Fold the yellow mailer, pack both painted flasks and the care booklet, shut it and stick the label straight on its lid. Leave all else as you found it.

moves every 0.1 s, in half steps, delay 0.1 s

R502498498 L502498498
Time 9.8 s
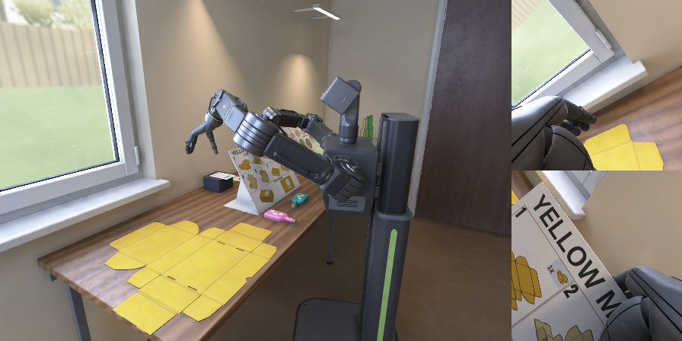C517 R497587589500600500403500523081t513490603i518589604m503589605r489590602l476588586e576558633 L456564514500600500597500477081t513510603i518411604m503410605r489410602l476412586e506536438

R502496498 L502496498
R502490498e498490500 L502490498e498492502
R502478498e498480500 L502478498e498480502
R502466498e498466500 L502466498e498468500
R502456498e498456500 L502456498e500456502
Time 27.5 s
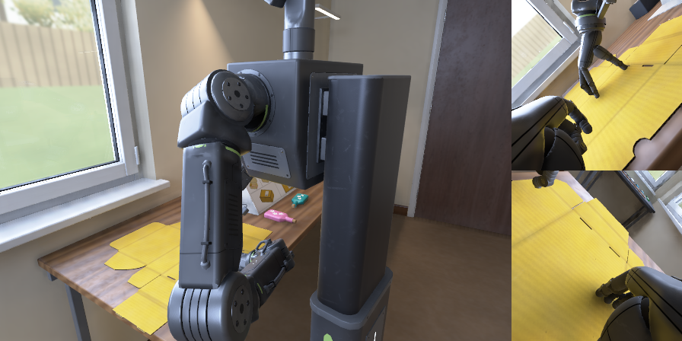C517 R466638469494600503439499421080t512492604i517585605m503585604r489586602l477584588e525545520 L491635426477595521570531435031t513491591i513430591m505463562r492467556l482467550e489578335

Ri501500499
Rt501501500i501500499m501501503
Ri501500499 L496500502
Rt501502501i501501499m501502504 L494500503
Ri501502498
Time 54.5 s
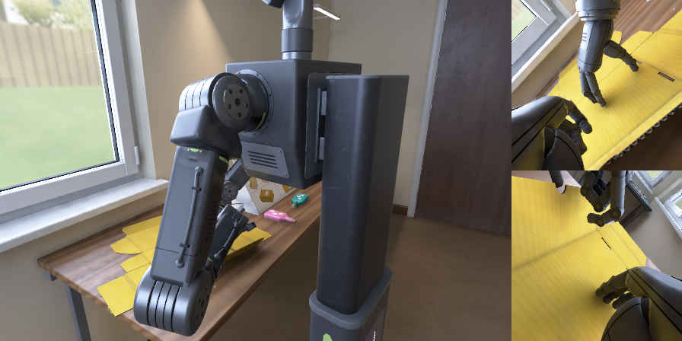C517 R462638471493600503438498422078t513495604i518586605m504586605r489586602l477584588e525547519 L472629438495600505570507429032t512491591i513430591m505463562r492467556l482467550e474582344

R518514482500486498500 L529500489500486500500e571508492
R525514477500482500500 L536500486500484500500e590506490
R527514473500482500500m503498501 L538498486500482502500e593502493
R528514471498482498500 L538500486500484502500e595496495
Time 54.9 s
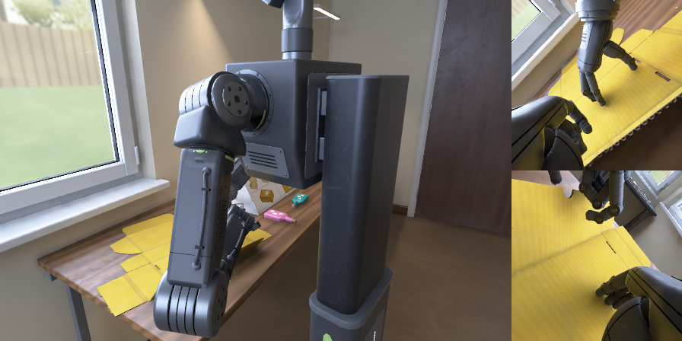C517 R464638469493600503443498418078t509494603i517586605m501584604r489586602l477584588e525547519 L476629436495600505575507434032t512491591i513430591m505463562r492467556l482467550e487583343

R526512471498482498500t508503501m504499502 L536500486500484502500e591492496
R526512471498482498500m504500502 L536500486500484500500e583490500
R526512471500482498500t509503501 L536500486500482500500e574490501
R525514473500482496500t509503501m505501502 L536500486500482500500e570488502
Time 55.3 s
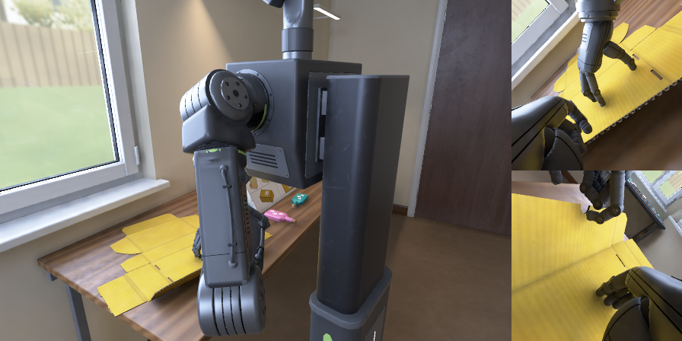C517 R466638465492600502452498413078t509493603i517586605m502583605r489586602l477584588e525547519 L482629434494600505581507442032t512491591i513430591m505463562r492467556l482467550e501581342

R523516476500484496500m505502502 L530500487500484500500e556488503
R518518482m505503501 Le536492502
R514520487 Li500501500
R511522493m505503501
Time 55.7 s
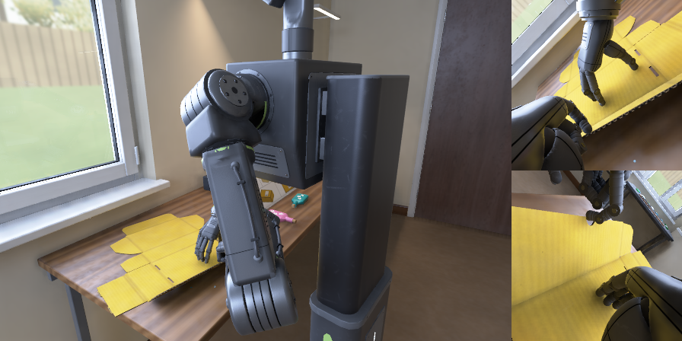C517 R468638462491600501458498409079t512493603i517586605m503583605r489586602l477584588e525548518 L487629432494600504585507448032t512491591i513430591m505463562r492467556l482467550e508580342

Rt505504500m505504501
hold
Rm505505501
Rt505504501
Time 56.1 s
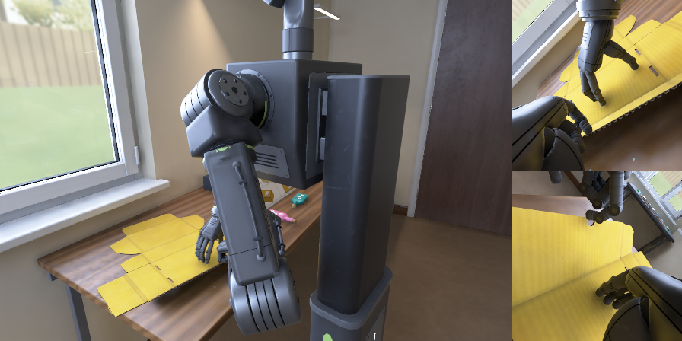C517 R469638462492600502458498409080t512493603i517586605m503584605r489586602l477584588e525548518 L487629432494600504585507449032t512491591i513430591m505463562r492467556l482467550e508580342

Rt504504501m506505502
hold
Rm506506502
L498500498
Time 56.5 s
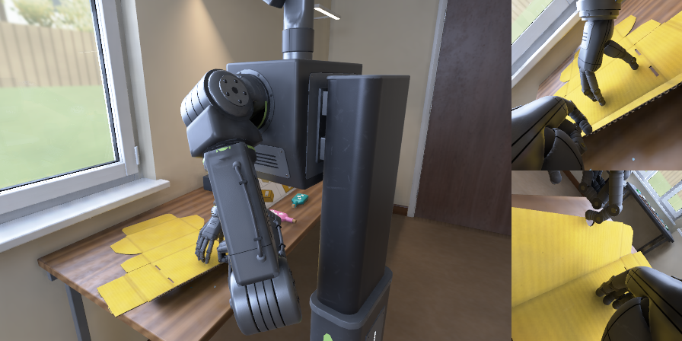C517 R469638462491600501458497409080t512493603i518586605m503584606r489586602l477584588e525548518 L487629432494600504585507449032t512491591i513431591m505463562r492467556l482467550e508580342

Rm506507501
hold
Rm506507500
Rm506508500
hold
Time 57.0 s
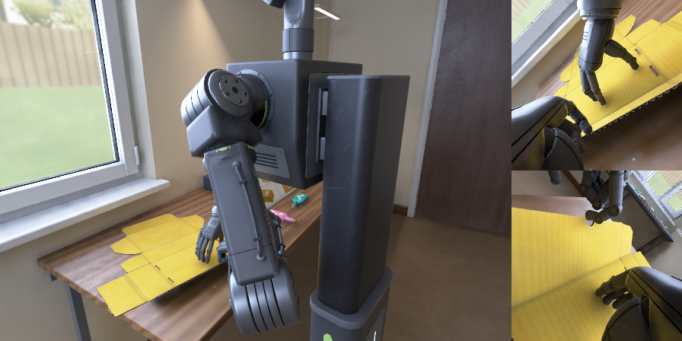C517 R469638462492600501458498409080t511493603i518586605m504585605r489586602l477584588e525548518 L487629432494600504585507449032t512491591i513431591m505463562r492467556l482467550e508580342

L498496498
L487482492e509492493
L472470483e514486485
L439468469e493486473
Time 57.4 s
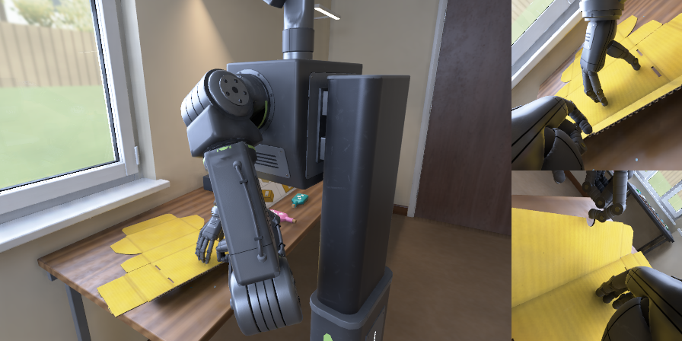C517 R469638462492600501458498409080t511493603i518586605m504586605r489586602l477584588e525548518 L485627431494600504585507449032t512491591i513431591m505463562r492467556l482467550e509579341

L412476458e460488463
Rm504507500 L393486449
R507518495m504506500 L388494443
R504506496 L392502439
